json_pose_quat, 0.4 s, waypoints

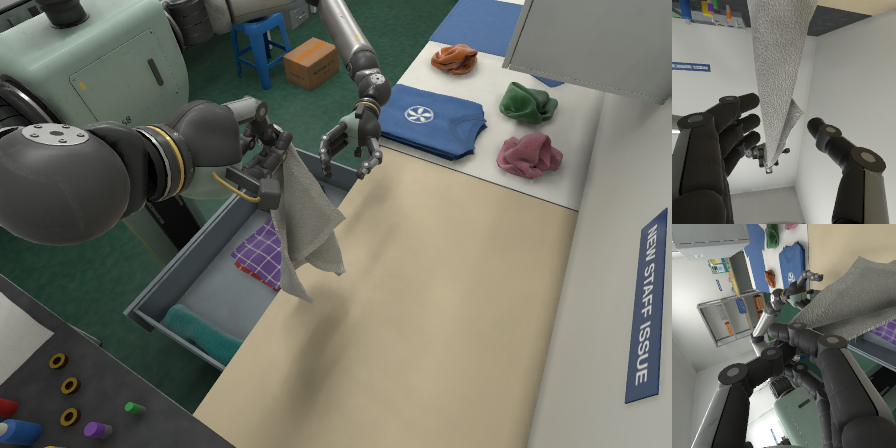R 586 -111 1310, -3 87 -50, -6 -50 -87, 0, tips 0 3 139, 23 -6 141, 0 19 150, -23 -4 141. L 577 86 1073, 18 -98 -11, 98 19 0, 50, tips 0 34 144, 23 -33 147, 0 -33 147, -23 -33 147. Base. Camera 832 -359 1592, -32 49 -81, 87 49 -4
{"right": {"position": [0.586, -0.111, 1.310], "rotation": [0.501, -0.865, 0.018, 0.031], "gripper": 0.000, "thumb": [0.000, 0.003, 0.139], "index": [0.023, -0.006, 0.141], "middle": [0.000, 0.019, 0.150], "ring": [-0.023, -0.004, 0.141]}, "left": {"position": [0.577, 0.086, 1.073], "rotation": [0.515, 0.475, 0.573, -0.426], "gripper": 0.050, "thumb": [0.000, 0.034, 0.144], "index": [0.023, -0.033, 0.147], "middle": [0.000, -0.033, 0.147], "ring": [-0.023, -0.033, 0.147]}, "base": [0.000, 0.000, 0.000]}

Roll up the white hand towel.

{"right": {"position": [0.584, -0.110, 1.308], "rotation": [0.498, -0.863, -0.044, 0.068], "thumb": [0.000, 0.014, 0.132], "middle": [0.000, -0.005, 0.141]}, "left": {"position": [0.578, 0.086, 1.078], "rotation": [0.513, 0.475, 0.569, -0.433]}}
